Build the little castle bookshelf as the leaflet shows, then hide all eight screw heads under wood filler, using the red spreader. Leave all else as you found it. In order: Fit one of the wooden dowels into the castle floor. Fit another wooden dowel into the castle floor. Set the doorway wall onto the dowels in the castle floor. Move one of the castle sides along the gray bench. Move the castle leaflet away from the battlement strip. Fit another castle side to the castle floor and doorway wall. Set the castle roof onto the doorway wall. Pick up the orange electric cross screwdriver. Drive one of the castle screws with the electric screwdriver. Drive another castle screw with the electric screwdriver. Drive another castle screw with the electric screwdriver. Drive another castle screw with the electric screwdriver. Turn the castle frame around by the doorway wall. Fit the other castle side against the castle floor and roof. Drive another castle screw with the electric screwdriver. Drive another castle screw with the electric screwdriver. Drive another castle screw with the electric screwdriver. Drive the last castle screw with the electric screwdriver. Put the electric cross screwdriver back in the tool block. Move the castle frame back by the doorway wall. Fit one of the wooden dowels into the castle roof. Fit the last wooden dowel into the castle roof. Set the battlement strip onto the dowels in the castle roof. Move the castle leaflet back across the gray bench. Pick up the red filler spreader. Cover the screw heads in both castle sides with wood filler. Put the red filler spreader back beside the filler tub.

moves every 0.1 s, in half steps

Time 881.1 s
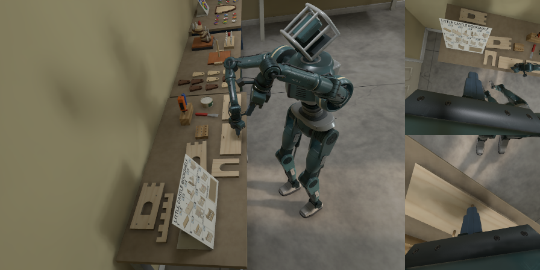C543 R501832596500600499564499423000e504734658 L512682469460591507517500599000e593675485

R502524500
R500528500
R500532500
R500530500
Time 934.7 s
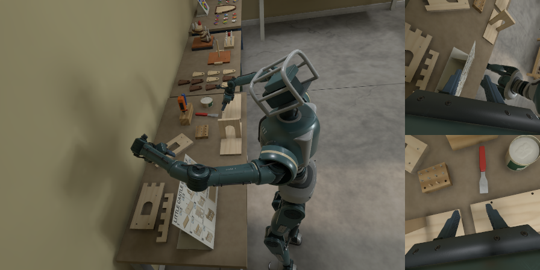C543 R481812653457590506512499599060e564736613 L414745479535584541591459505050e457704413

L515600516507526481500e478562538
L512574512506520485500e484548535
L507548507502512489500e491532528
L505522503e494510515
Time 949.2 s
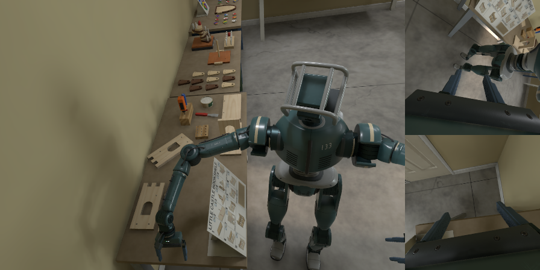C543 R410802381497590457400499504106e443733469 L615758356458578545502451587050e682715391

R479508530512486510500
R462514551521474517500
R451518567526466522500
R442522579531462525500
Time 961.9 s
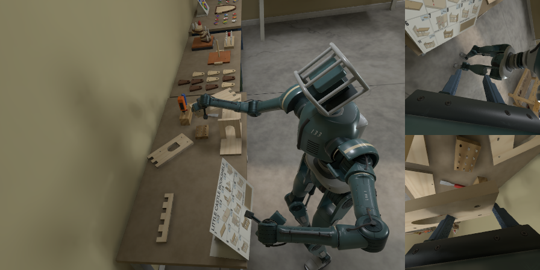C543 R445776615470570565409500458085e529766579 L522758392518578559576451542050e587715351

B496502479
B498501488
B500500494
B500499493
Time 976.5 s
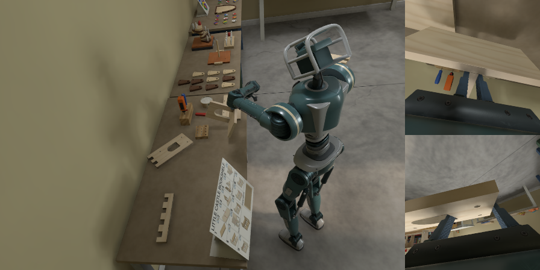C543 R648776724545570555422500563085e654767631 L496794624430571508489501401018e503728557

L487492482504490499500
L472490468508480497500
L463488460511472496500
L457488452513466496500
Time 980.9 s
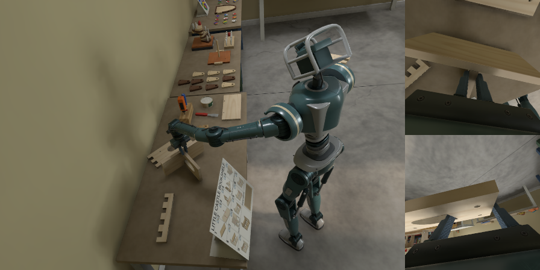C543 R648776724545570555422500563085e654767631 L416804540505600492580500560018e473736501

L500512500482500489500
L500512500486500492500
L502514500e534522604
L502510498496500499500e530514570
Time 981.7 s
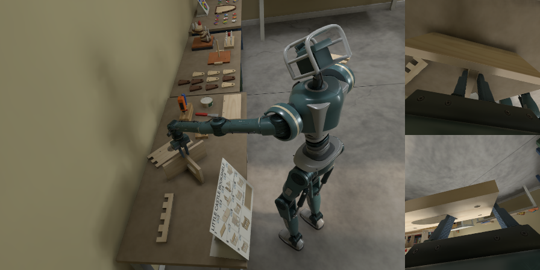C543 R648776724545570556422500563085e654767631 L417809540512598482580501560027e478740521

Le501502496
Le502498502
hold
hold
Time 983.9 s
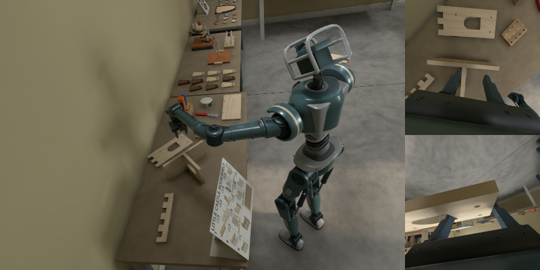C543 R648776724545570555422500563085e654767632 L418773551490597521588499547050e473721485

L505460528529510515500
L504462524527508514500
L503472518520506511500
L502482512513504506500
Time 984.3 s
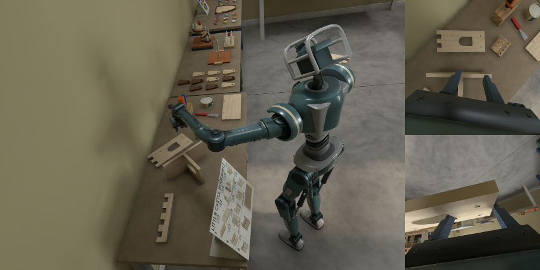C543 R649776724545570555422500563085e654767632 L419765556482591538590500543050e474721477

L501492504507502503500
hold
hold
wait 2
L500502500
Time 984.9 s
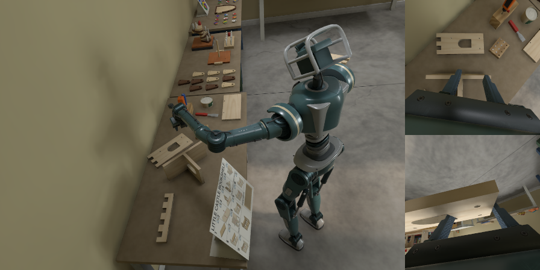C543 R648776724545570555422500563085e654767632 L419765556482590540591500542050e475721475

R501496496
L500502500
hold
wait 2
B500500502
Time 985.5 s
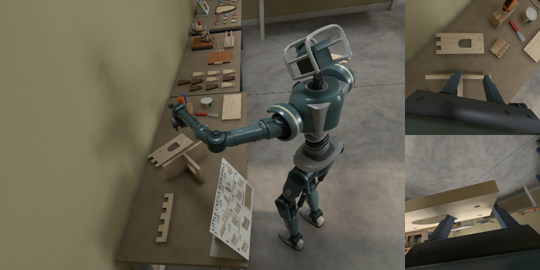C543 R649776724545570555422500563085e655767631 L419765556482590539591500542050e475722475

B500498507
B501495515
B502492524
R500498500 B503490532
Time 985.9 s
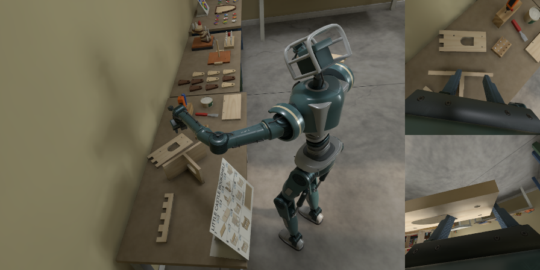C543 R642776727543570557420500560085e651767635 L419765550480590539589500546050e478722472

B504488540
B505486547
B506484553
B506482559
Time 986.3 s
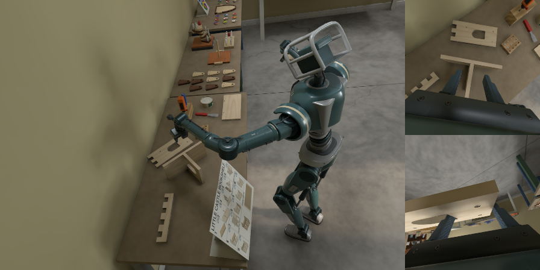C543 R616776736535570563412500548085e638767646 L420765530475590536582500557050e489722461

B507481565
B507480570
B508478574
B508477577
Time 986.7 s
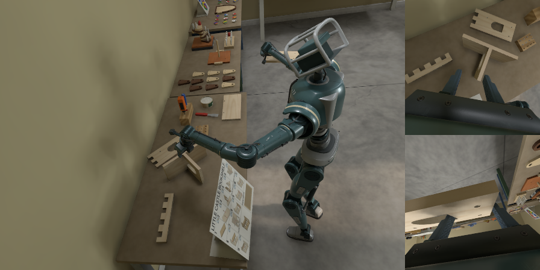C543 R576776742521570568404501529085e616767659 L426765501468590530568500573050e508722447

L500500500 B509476580
B509475583
B509475585
B509475584
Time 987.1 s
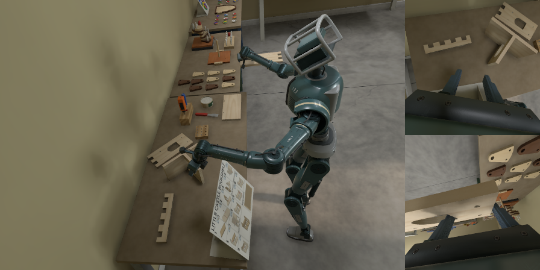C543 R528776740504570571400501505085e588767668 L442765469462590521548500587050e534722436

B509475584
B509476582
B509476581
R502496498500500498500 B508477577
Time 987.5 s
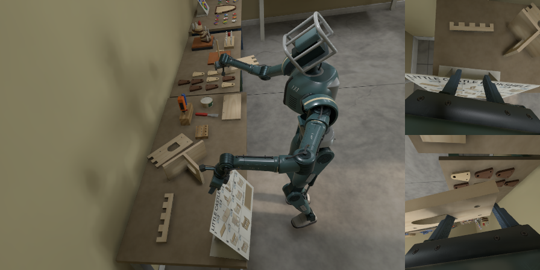C543 R482776725486570570402501480085e557767670 L465765441458590511525500597050e563722432

B508478573
B507480569
B507481564
B506483558
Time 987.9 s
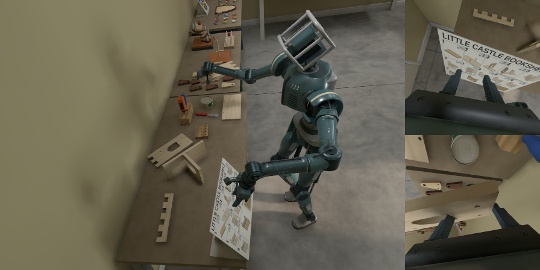C543 R447776703472570565408500461085e532767666 L489765422456590502505500600050e587722434

R502498500 B505484553
B504486546
B504488538
B503491530
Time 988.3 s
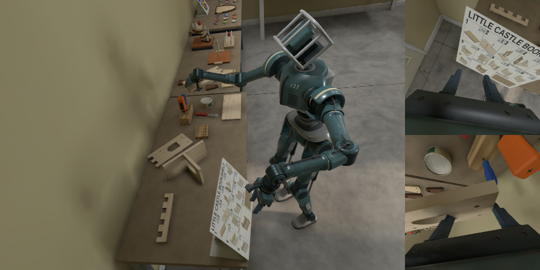C543 R427776686463570561415500448085e516767660 L508765413457590496491500600050e602722438

B502494522
B501496514
B501498506
hold
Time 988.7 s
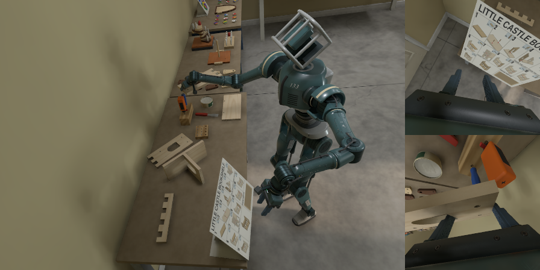C543 R420776679460570559417500444085e510767657 L514765410457590494486500599050e607722440

hold
hold
hold
R499490492505492493500
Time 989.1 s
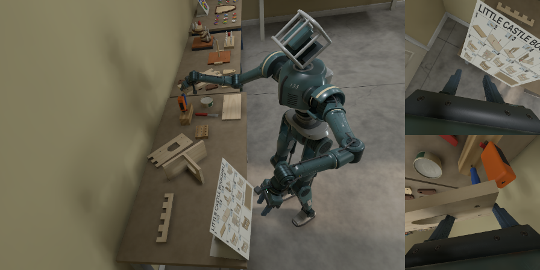C543 R420776679460570559417500444085e510767657 L514765410457590494486500599050e607722440

R495482485508484488500
R493468473515472483500
R492458465519460479500
R491452459520454476500
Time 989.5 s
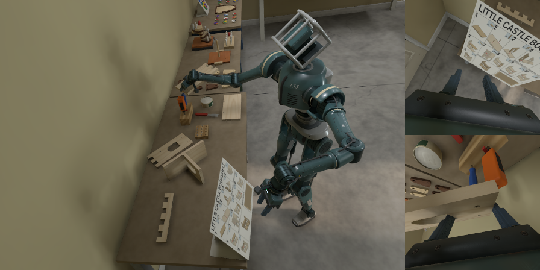C543 R419770673456569557431514429085e509764658 L514765410457590494486500599050e607722440

R491454457522454476500
R492456455524454476500
R495458456524454476500
R499460456523454478500
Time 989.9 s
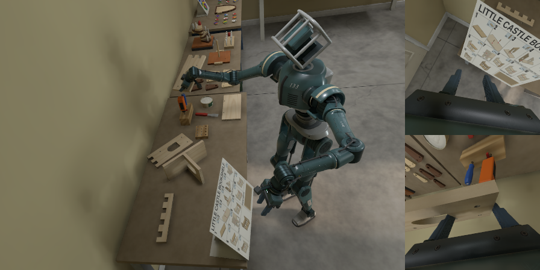C543 R417761664449569551463536414085e507759659 L514765410457590494486500599050e607722440

R502462453525454478500
R504464451527452479500
R508466452527452481500
R512470451525454482500
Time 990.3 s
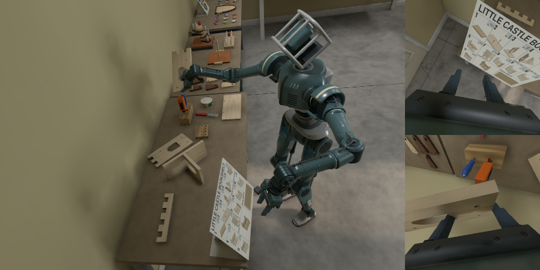C543 R417754654442569544501555416085e505756660 L514765410457590494486500599050e607722440

R516474449525454482500
R517476446528452483500
R521480446528452483500
R525486447528454485500
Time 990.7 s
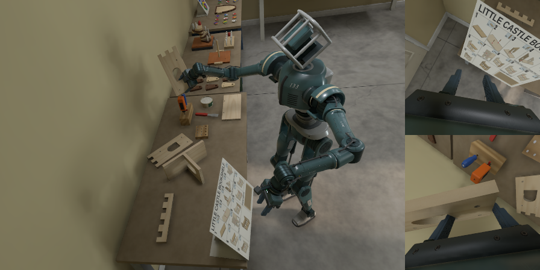C543 R421750643438570535537566435085e505753661 L514765410457590494486500599050e607722440

R529490444528452487500
R533494444528452487500
R533498444527452489500
R535504443527452489500
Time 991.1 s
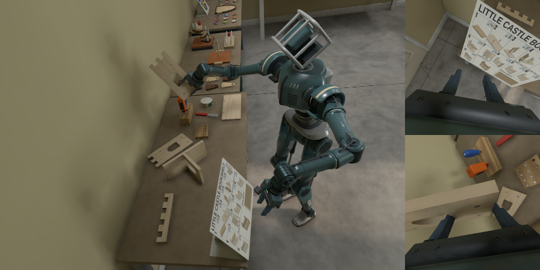C543 R428749630434570526563571468085e505752663 L514765410457590494486500599050e607722440

R537510443527452489500
R539514443527452491500
R539518443525452494500
R537522443526452496500
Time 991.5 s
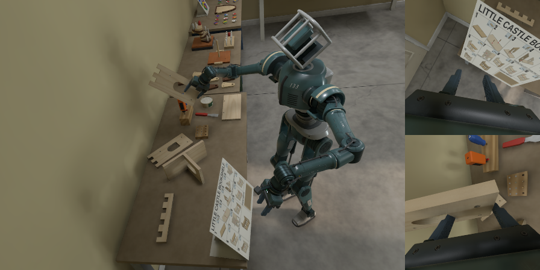C543 R436752618432572516573568508085e506752664 L514765410457590494486500599050e607722440

R537528443526452498500
R537534445526452498500
R535538445526452498500
R532542448524450500500
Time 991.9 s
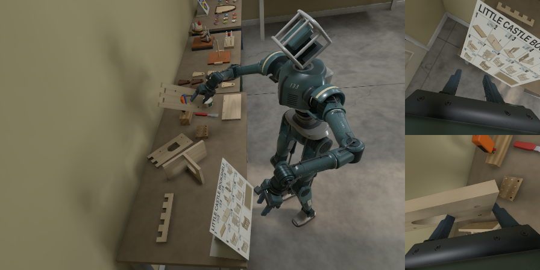C543 R444760606431572505565559548085e508753666 L514765410457590494486500599050e607722440

R530548448522450500500
R528554451525450502500
R524556449523450504500
R520560452523452504500
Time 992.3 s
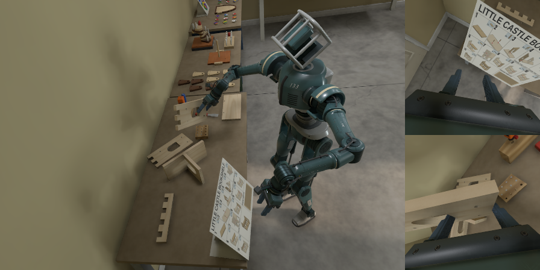C543 R450772595432573493541546579085e509755667 L514765410457590494486500599050e607722440

R517564455521452505500
R513568455521450507500
R509572458521450507500
R505574459520450509500
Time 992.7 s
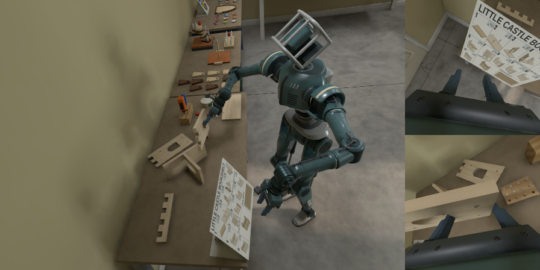C543 R452787585434573481506530595085e511758666 L514765410457590494486500599050e607722440

R503578459520450511500
R500580462518450513500
R496580462518450513500
R494582465516452513500
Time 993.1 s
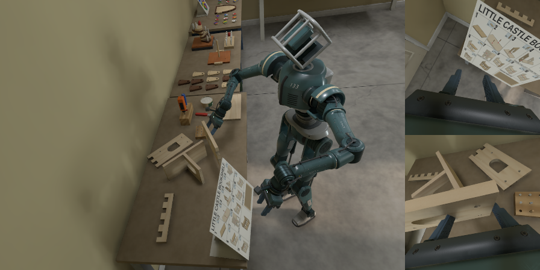C543 R452805577437572469467512594085e511761665 L514765410457590494486500599050e607722440

R494580466516454511500
R496562474512464508500
R495540483507476507500
R499518492501488504500
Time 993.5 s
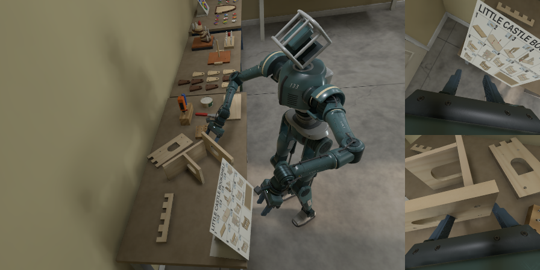C543 R451819572442571461442498582085e511764661 L514765410457590494486500599050e607722440

R502504498
hold
R500496500495500497500
R500498500
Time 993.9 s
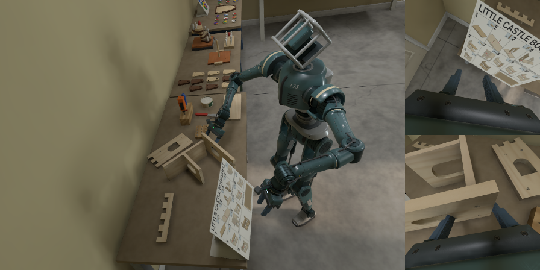C543 R451820571442571459440498580085e511764661 L514765410457590494486500599050e607722440

R500498502496500499500
R502498500
R502498498496500499500
R497508494
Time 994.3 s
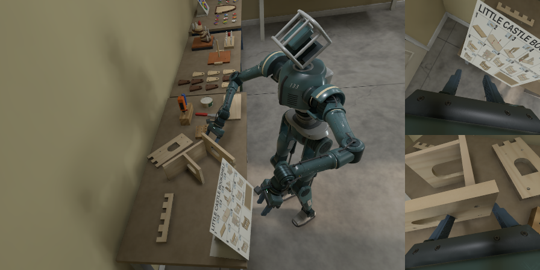C543 R451820571442570459440498580085e511764661 L514765410457590494486500599050e607722440

R495518493
R492524491
R490524490
R490516491
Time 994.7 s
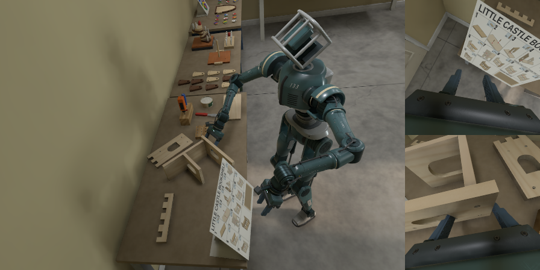C543 R449825569442570458440499580085e510767658 L514765410457590494486500599050e607722440

R493508495500500498522
R497502496
hold
hold
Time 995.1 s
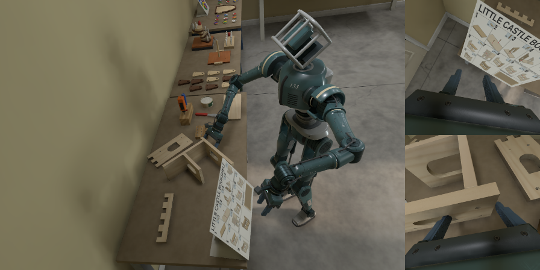C543 R448826568443571458440499580105e510767656 L514765410457590494486500599050e607722440

hold
hold
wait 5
R498500500
hold
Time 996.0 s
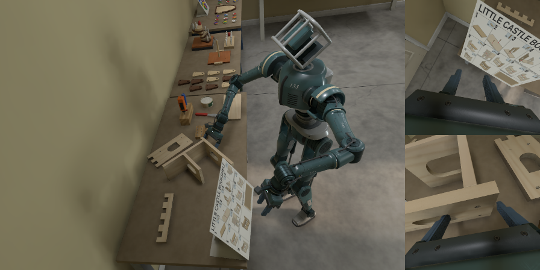C543 R448826569443571458441499580107e510767656 L514765410457590494486500599050e607722440

R500500500
hold
L500500500500500500460
R503498504 L500500500500500500460
R509494507 L500500500500500500460
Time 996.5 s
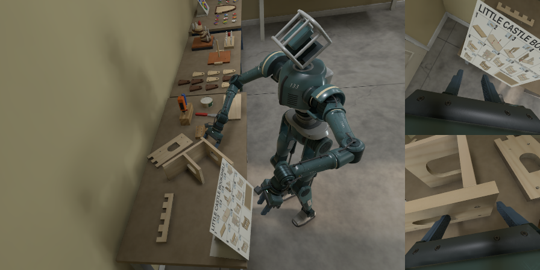C543 R448826569443571458440499580107e510767657 L514765410457590494486500599038e607722440

R516488511 L500500500500500500462
R523482516
R530474523
R535468525
